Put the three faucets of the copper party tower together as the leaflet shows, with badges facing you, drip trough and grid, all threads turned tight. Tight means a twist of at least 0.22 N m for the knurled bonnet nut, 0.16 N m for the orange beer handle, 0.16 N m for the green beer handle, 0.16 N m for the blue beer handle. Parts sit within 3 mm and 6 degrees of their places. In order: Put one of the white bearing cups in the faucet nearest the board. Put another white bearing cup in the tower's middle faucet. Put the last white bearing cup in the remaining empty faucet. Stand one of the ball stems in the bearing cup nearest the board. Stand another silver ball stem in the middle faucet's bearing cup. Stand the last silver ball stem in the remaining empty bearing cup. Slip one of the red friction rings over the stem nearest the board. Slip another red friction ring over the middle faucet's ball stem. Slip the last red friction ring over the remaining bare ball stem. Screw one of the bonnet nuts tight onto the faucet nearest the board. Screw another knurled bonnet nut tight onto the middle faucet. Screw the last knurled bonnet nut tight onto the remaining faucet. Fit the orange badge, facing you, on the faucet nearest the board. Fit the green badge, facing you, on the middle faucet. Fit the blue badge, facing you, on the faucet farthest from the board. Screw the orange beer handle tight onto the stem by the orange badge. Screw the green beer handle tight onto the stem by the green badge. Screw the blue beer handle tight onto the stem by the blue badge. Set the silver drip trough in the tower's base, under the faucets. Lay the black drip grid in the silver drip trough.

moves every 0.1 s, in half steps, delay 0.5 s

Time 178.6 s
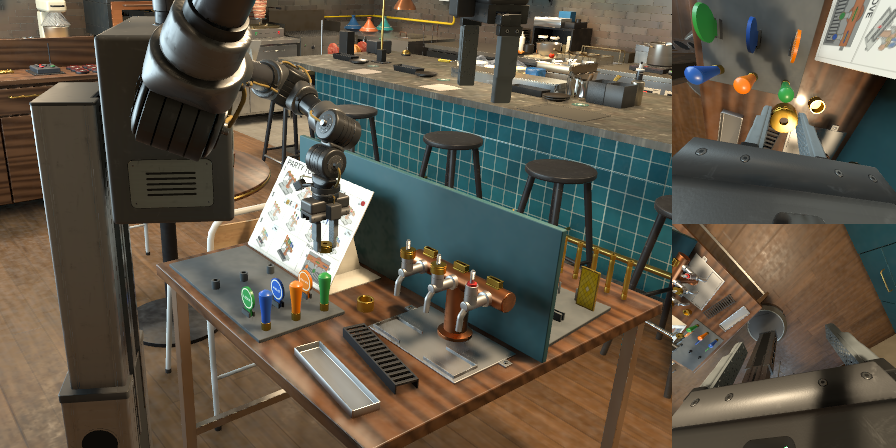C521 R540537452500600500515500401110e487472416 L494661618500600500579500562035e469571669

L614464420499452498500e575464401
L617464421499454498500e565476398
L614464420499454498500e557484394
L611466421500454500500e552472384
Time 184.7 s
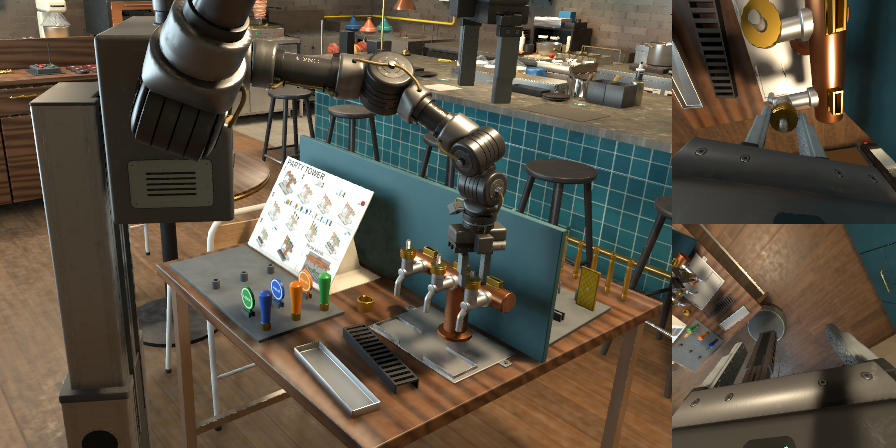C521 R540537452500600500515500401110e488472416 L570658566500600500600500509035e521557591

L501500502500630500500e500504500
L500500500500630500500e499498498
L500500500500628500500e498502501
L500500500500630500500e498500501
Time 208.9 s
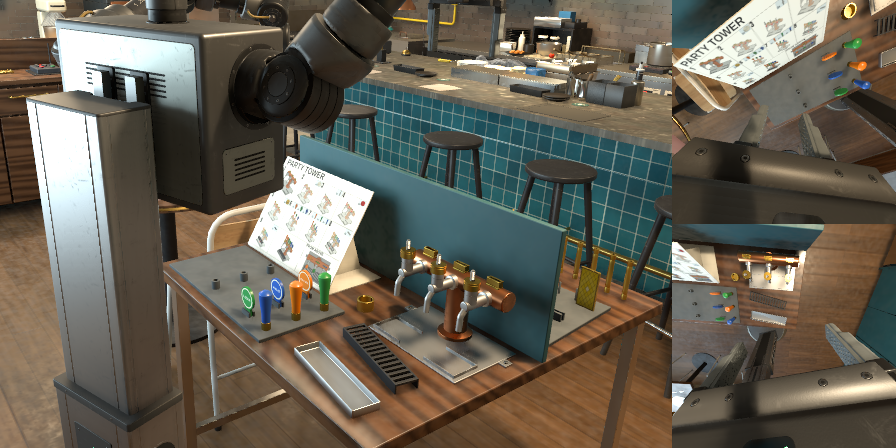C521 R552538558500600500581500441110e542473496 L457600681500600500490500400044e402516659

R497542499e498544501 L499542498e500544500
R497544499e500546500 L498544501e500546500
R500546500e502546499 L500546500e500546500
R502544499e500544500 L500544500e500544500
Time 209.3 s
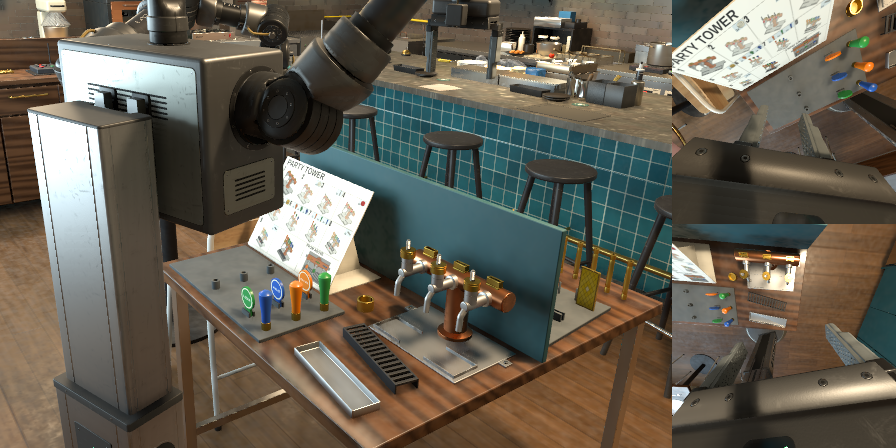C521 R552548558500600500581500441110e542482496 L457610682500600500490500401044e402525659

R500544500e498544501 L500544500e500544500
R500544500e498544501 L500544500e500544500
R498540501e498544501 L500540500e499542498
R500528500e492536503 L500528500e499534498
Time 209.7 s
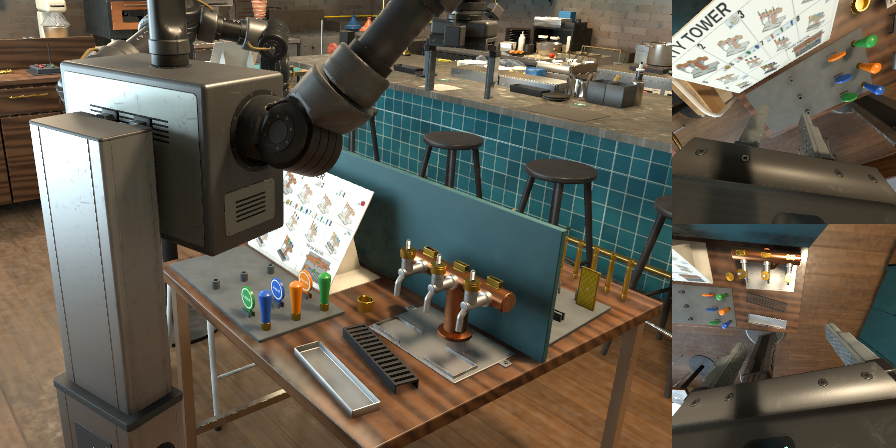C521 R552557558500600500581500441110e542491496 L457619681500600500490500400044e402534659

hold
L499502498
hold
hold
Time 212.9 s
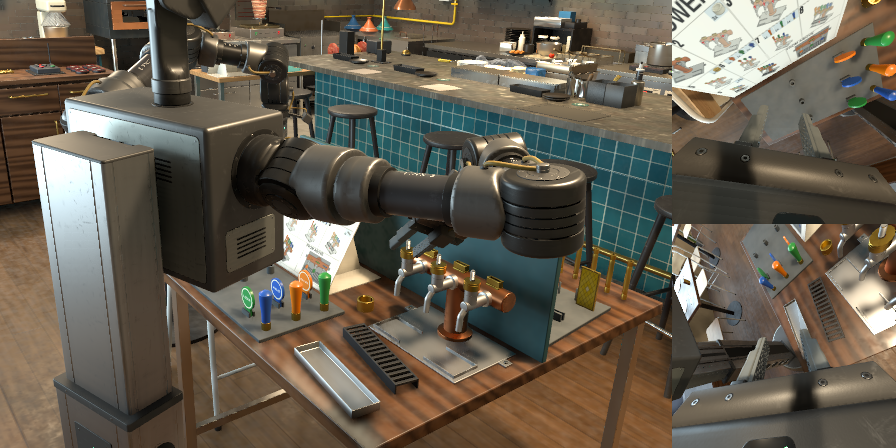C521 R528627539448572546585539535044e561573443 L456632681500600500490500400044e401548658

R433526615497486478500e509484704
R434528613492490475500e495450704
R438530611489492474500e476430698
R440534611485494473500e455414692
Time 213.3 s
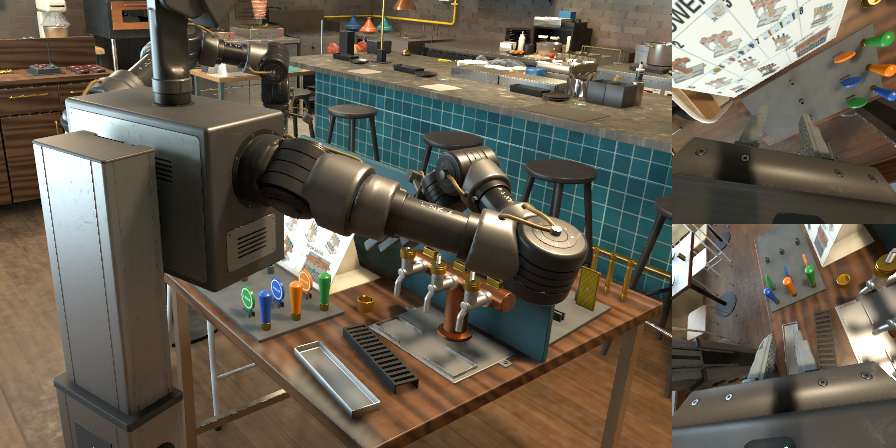C521 R515634559447571547580523556026e571601471 L457632681500600500490500400044e402547659

R443540612483496474500e434408682
R448546610480498473500e412424671
R452550609478500472500e391434659
R456556608474502473500e373456650
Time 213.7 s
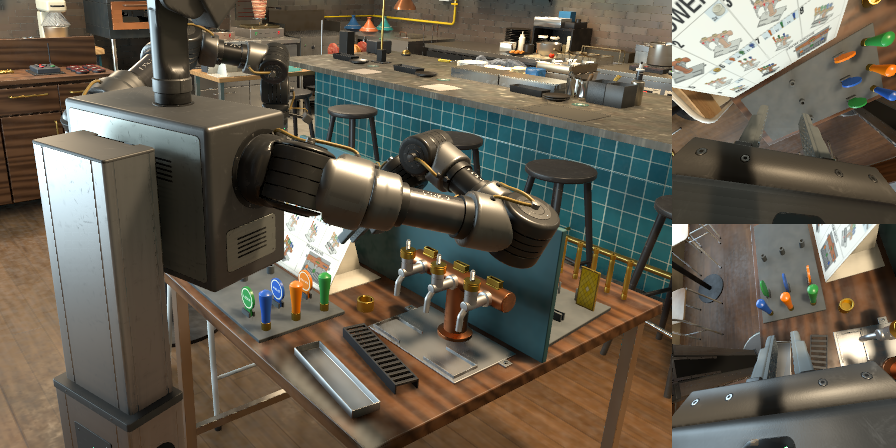C521 R501640582454579541576512563020e573601512 L457632682500600500490500400044e401548659

R461564604474504473500e359466634
R466572600472506473500e341478617
R470580592474508473500e328484604
R477588577478508478500e334516579
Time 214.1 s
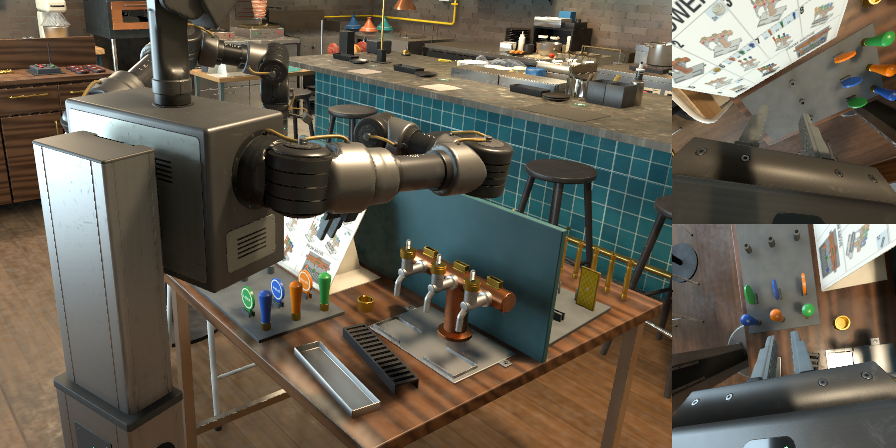C521 R490648605468590529575505565020e561585549 L457632682500600500490500400044e401548658

R486576558484508484500
R491574530
R497558509497502499500
R502538499
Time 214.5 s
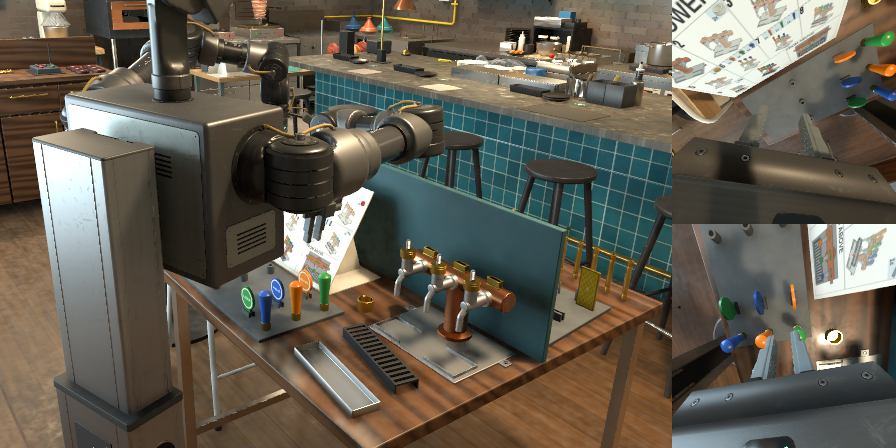C521 R482660626487598512577502564020e533577576 L457632682500600500490500400044e402547659

R499518498
hold
hold
hold
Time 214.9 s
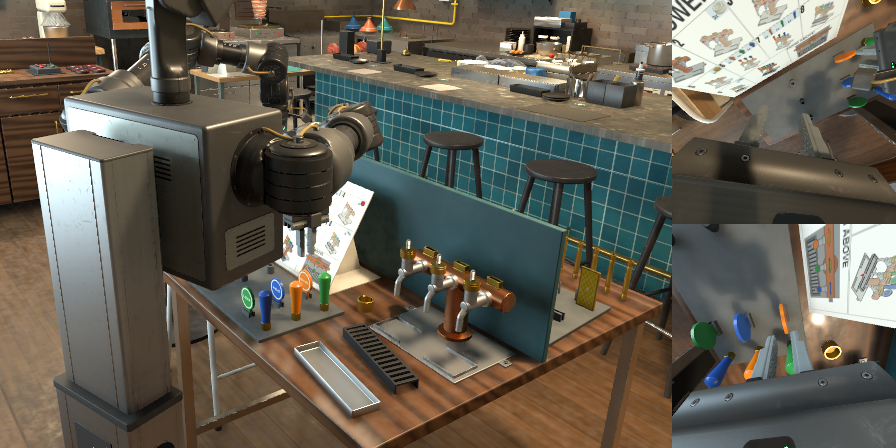C521 R479675638500600500580500560020e505582588 L456632682500600500490500400044e402547659

hold
R500514500
R499528503
R497542503
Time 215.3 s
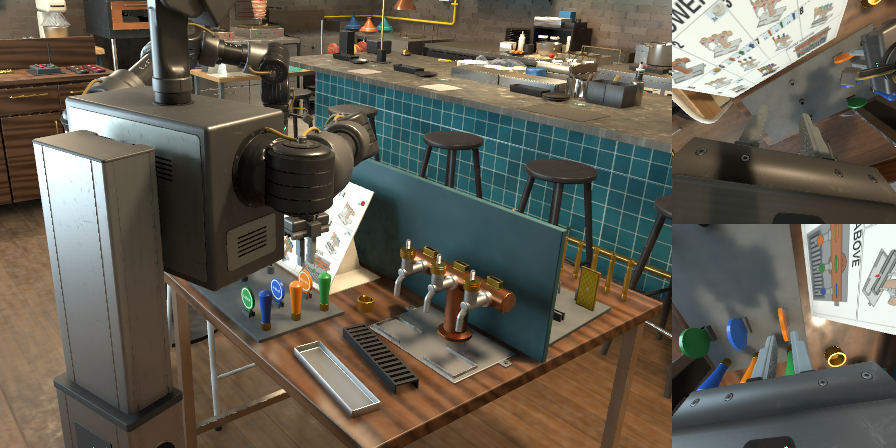C521 R479681638500600500580500560020e504586588 L457632682500600500490500401044e402547659

R497546503
R498542501
R500530500
hold
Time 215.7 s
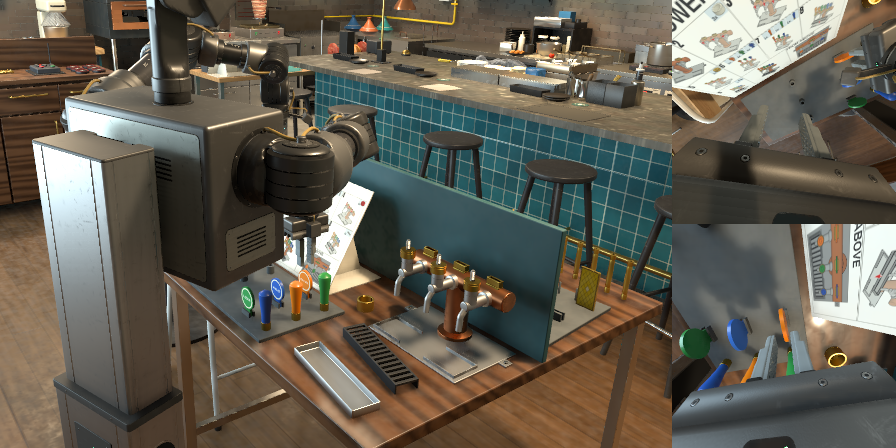C521 R479681638500600500580500560020e504587588 L457632682500600500490500400044e402547659

R500504500
hold
R500500500500500500480
hold
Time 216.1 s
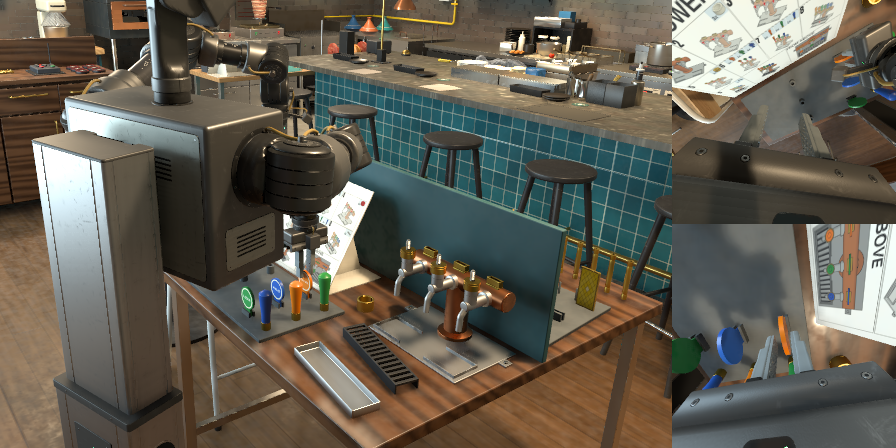C521 R478690639500600500580500560020e500593588 L456632682500600500490500400044e402547659

hold
hold
hold
hold
hold
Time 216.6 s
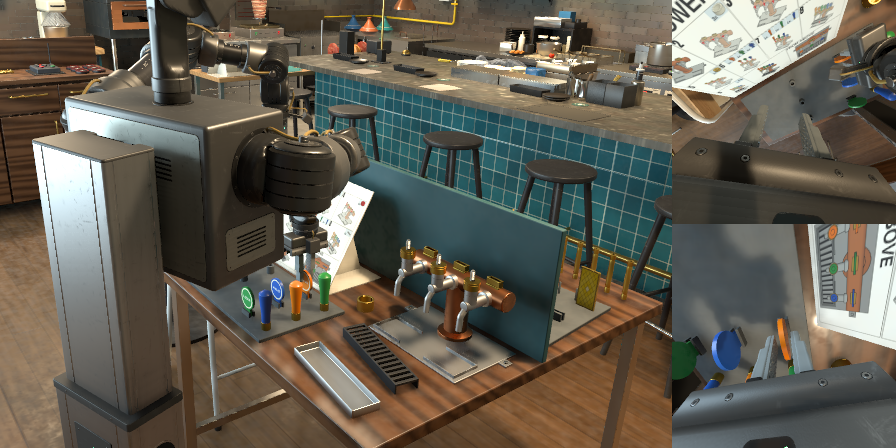C521 R479692639500600500580500560020e499595588 L457632682500600500490500400044e402547659

hold
R500478500
R504456499
R521438493499500498500
R546436485
R579432478499500498500
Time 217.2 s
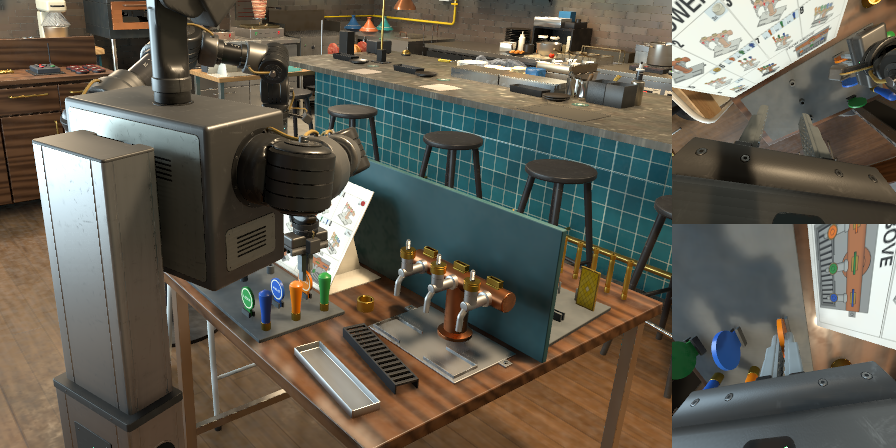C521 R479692639500600500580500560005e499595588 L457632682500600500490500400044e402547659

R604432470501500496500
R618430467
R621428464501500496500e592430454
R623426465501500496500e581420452
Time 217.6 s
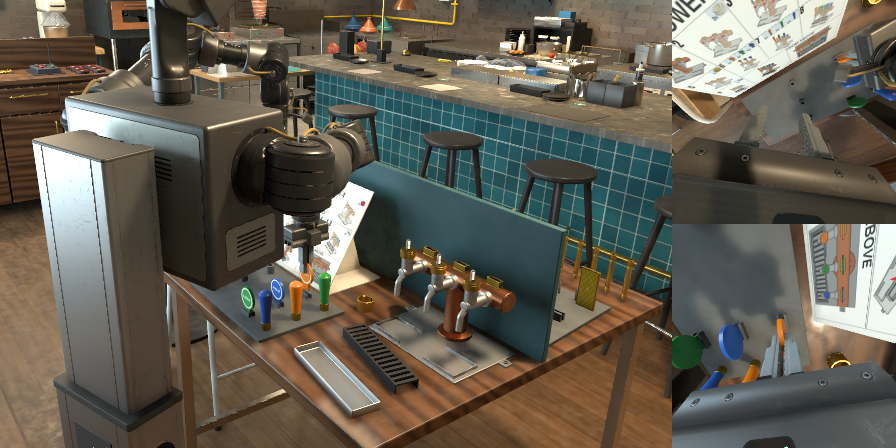C521 R480685638500600500580500560005e503589588 L456632682500600500490500400044e402547659

R621426464500500494500e571424449
R623424465500502494500
R623430463
R621428466501500496500
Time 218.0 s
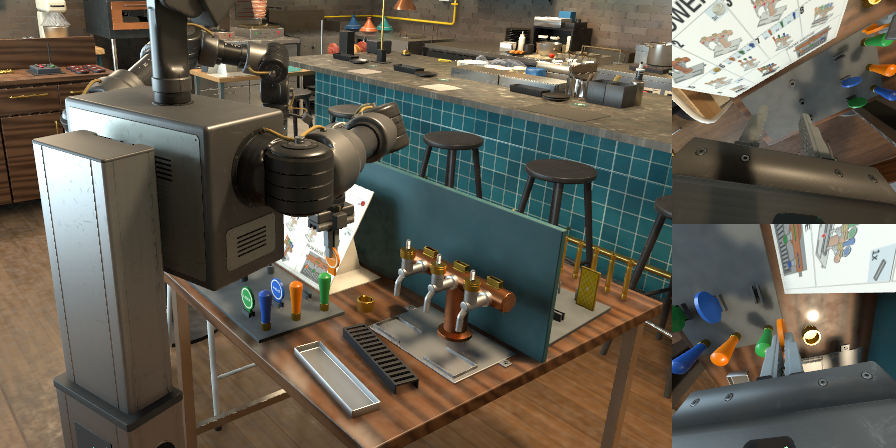C521 R499671633503600501580497560005e522578582 L457632682500600500490500400044e401547659

R614432468500500494500
R598440471500500494500
R579452478
R552482485
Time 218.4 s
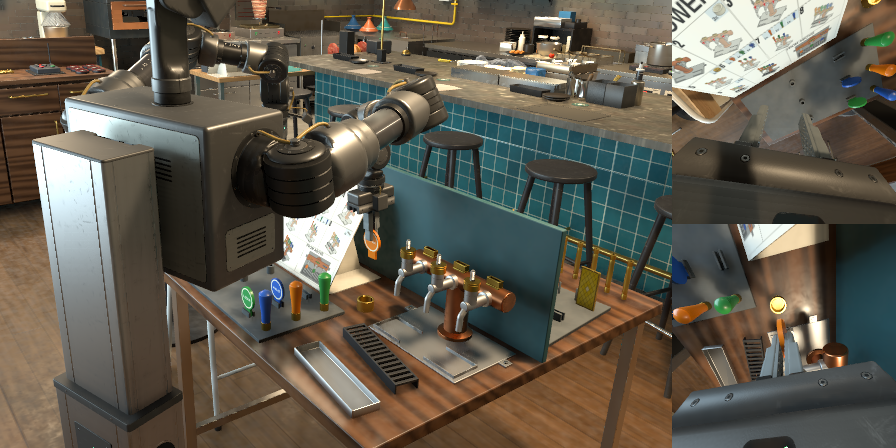C521 R523656626506600502580494560005e537564572 L456632682500600500490500400044e402548659

R535506490499500498500e508498491
R516522497
R506520500
R498518501
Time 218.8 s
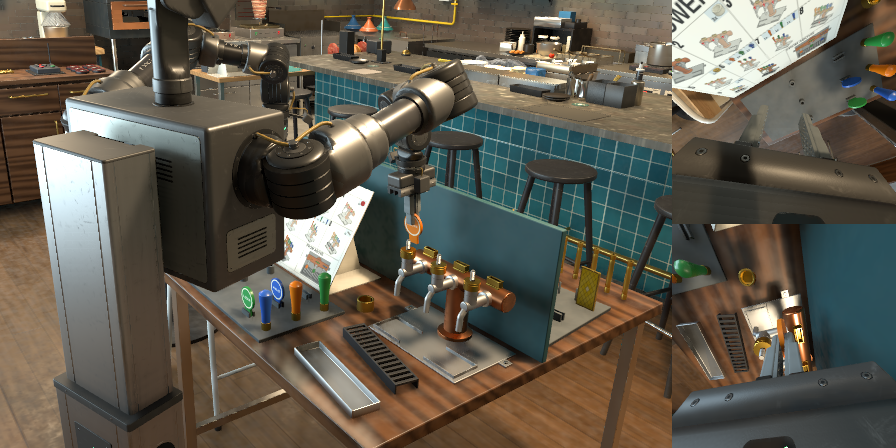C521 R546643620510600502580491560005e547555561 L457632682500600500490500400044e401548659

R497512499
R500506500
R500502500
hold
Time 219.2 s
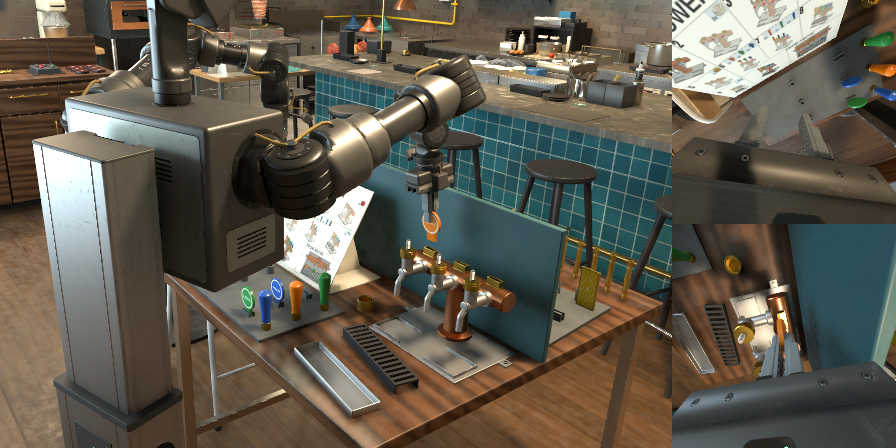C521 R554642617510599502580491560005e549554558 L457632682500600500490500400044e401548659

hold
R502504499
R505508496
R505510496
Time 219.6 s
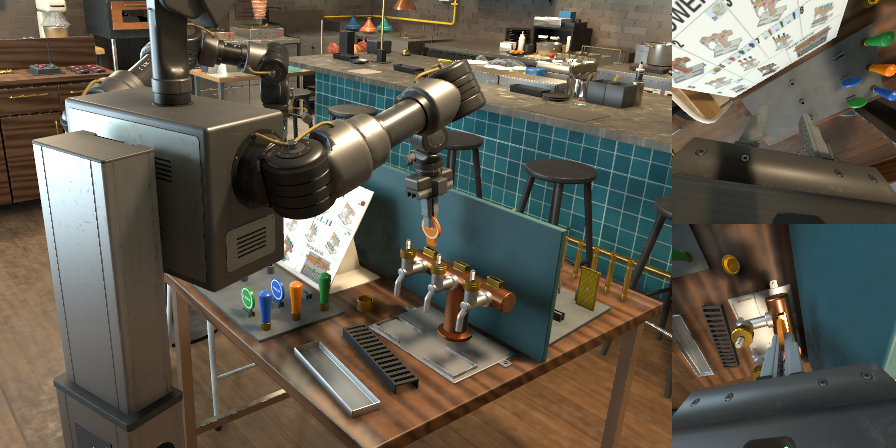C521 R554645617511599502579491560005e550556558 L457632682500600500490500400044e401548659

R502510499
R496506501
R492502501
R488502502
R490502501
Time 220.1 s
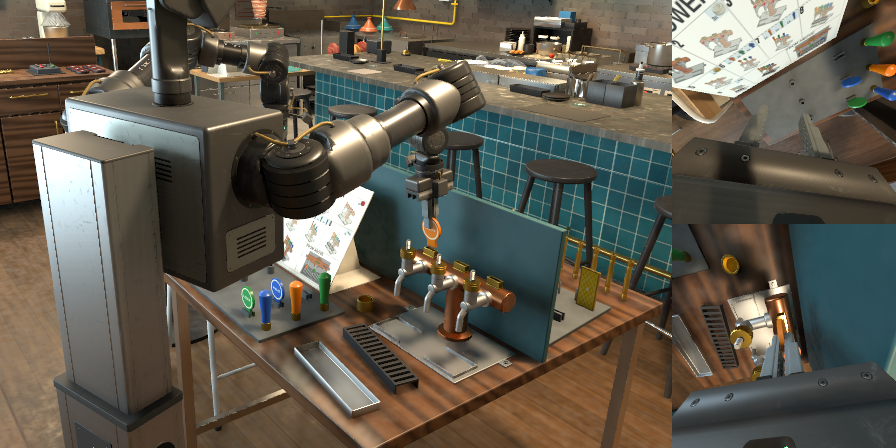C521 R554646617511599502580491560005e550556558 L457632682500600500490500400044e402548659

R494506500500500500500
R496508499
R497506499
hold
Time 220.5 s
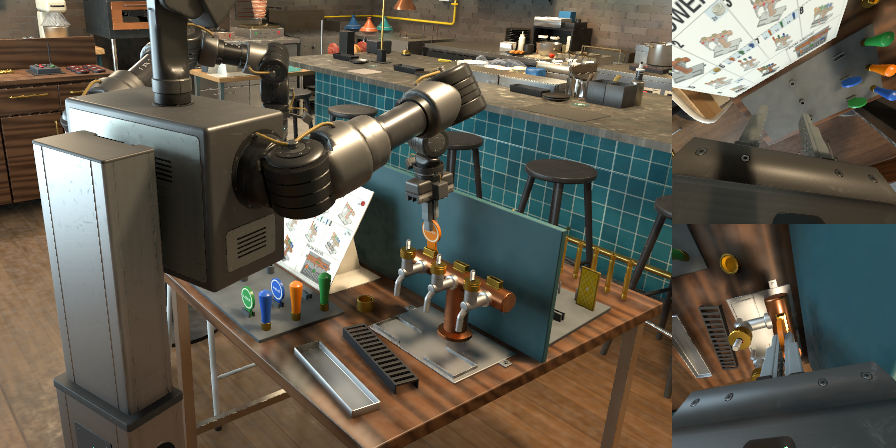C521 R554647617511599502580491560005e550557559 L457632682500600500490500400044e402548659

hold
R501502497499500509500
R506504498497500516500
R508506499497498518500
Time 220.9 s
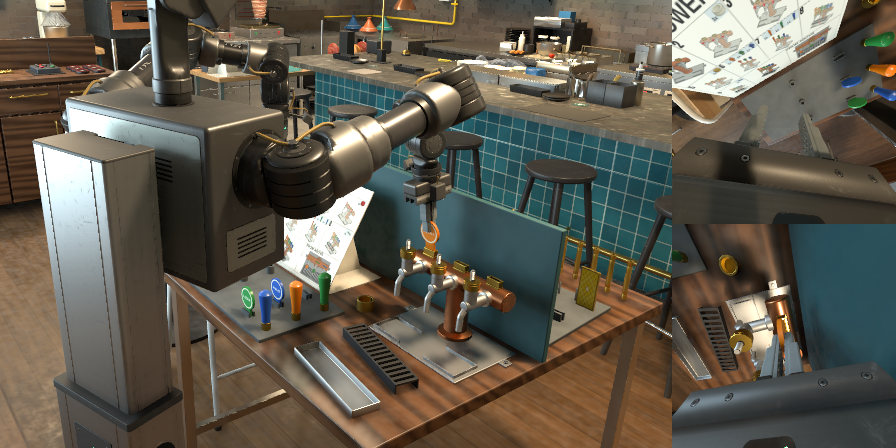C521 R553648618512599502580489559005e550558559 L457632682500600500490500400044e402548659

R508508499498498513500
R506510500499500509500
R502508499
R500506500
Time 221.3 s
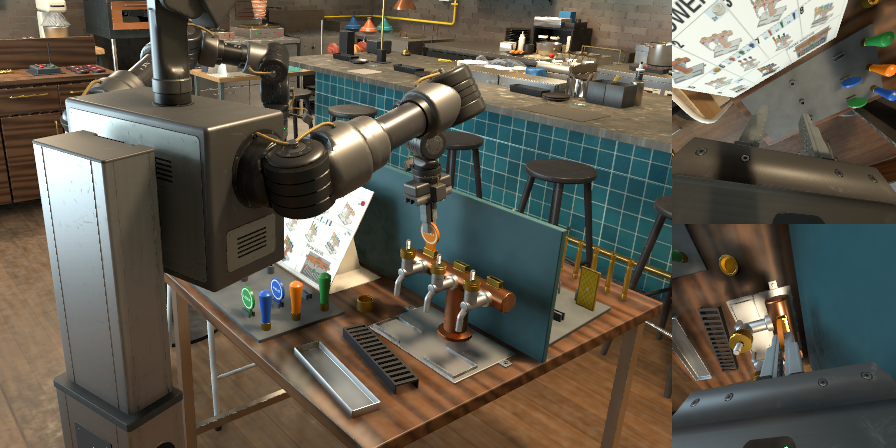C521 R554648618511599502580490559005e550558559 L457632682500600500490500400044e402548659

hold
hold
R502502499500500500515
hold
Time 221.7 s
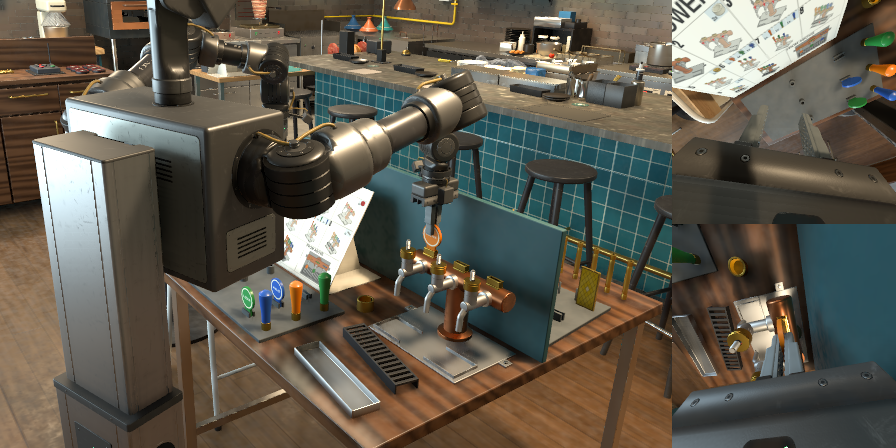C521 R555650618500600500580500560005e551561559 L457632682500600500490500400044e401548659

hold
hold
hold
hold
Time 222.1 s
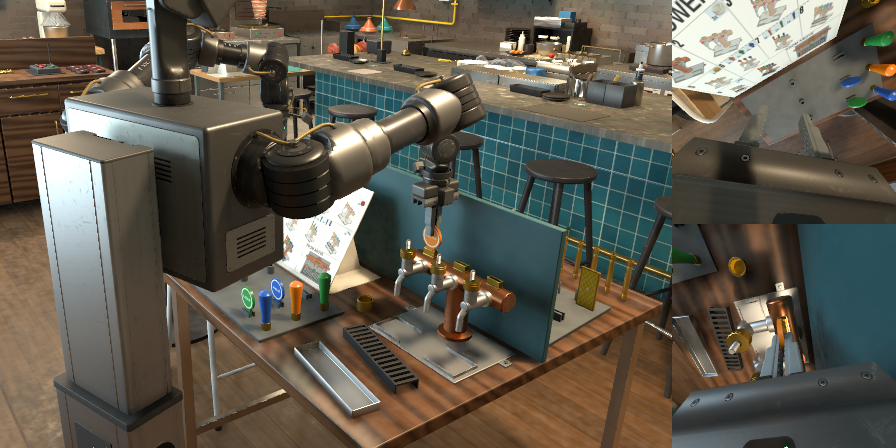C521 R555650618500600500580500560005e551561559 L456632682500600500490500400044e401548659

R500488500
R498468501
R496454499
R493450498
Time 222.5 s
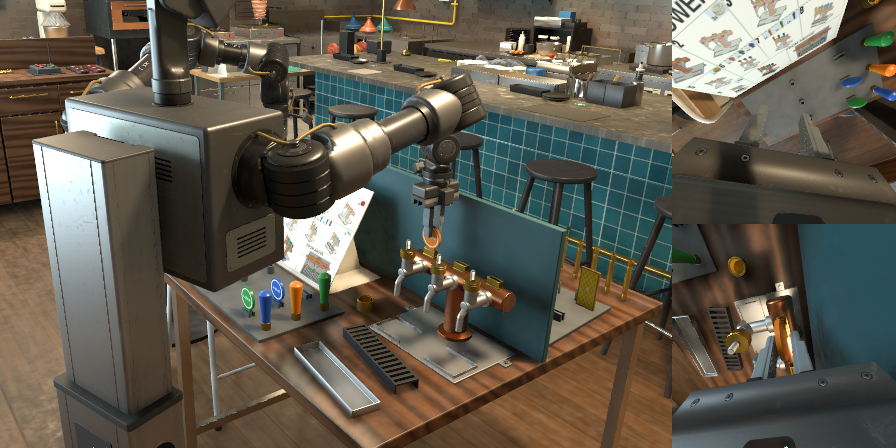C521 R555651618500600500580500560020e551561559 L457632682500600500490500400044e401548659

R478466499
R458490499
R430516498e494498506
R406528496
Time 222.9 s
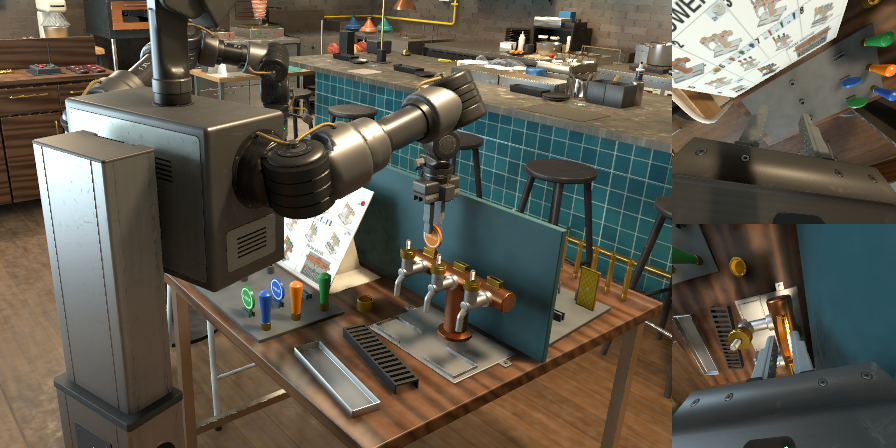C521 R555647618500600500580500560020e551560559 L457632682500600500490500400044e402548659

R384534494
R372538494
R365540494
R365540494
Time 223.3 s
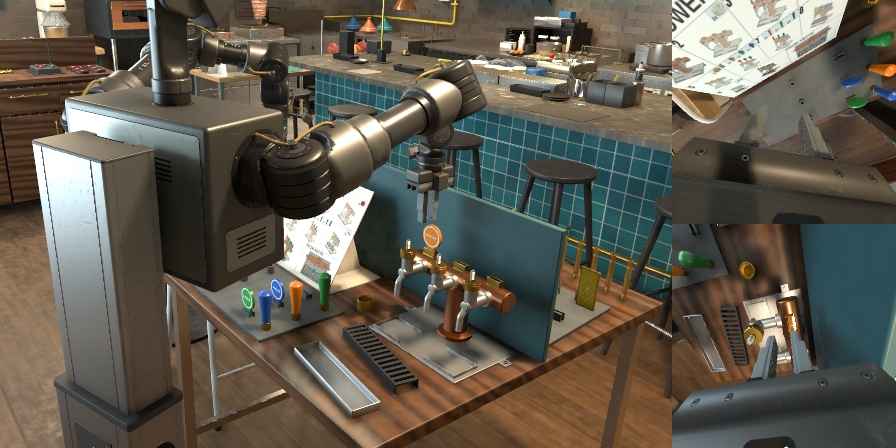C521 R550642617500600500580500560020e550556558 L457632682500600500490500400044e402548659

R363540495
R363540495e438528554
R363540495500502500500e430526555
R363540493e417512555
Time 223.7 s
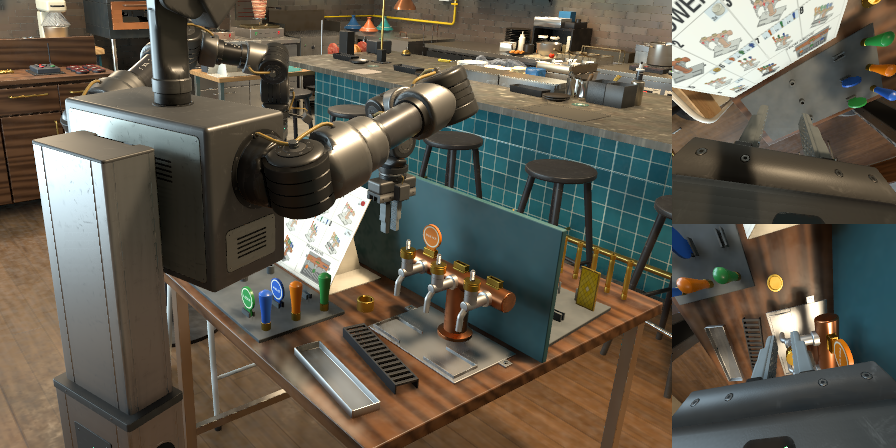C521 R526649616500600500580500560020e547558562 L457632682500600500490500400044e402548659

R363538495e408514554
R365538494e405526551
R365540494e401538546
R365540494e393540540
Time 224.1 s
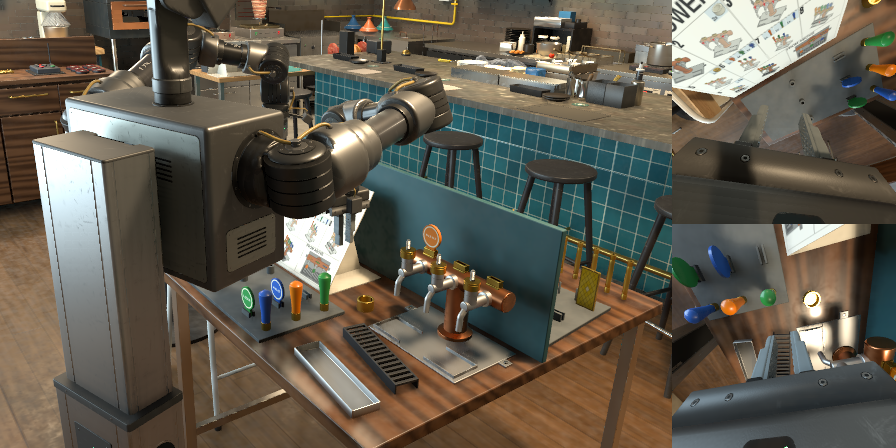C521 R499657616500600500580500560020e538565571 L457632682500600500490500400044e402548659

R375540493e399538532
R391538496e408544522
R419542498e435568513
R453548499e469590502
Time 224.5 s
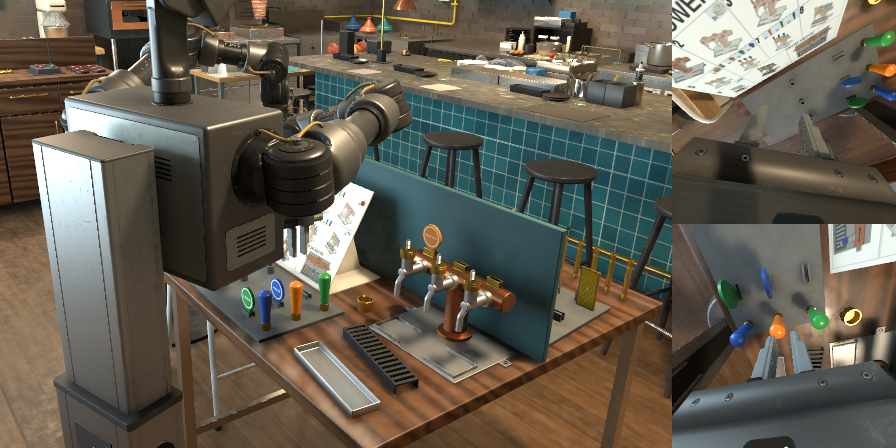C521 R472665614500600500581500559020e520568582 L456632682500600500490500400044e402547659

R482544497e491578497
R497530499e499548496
R500512500e499518498
R500504500
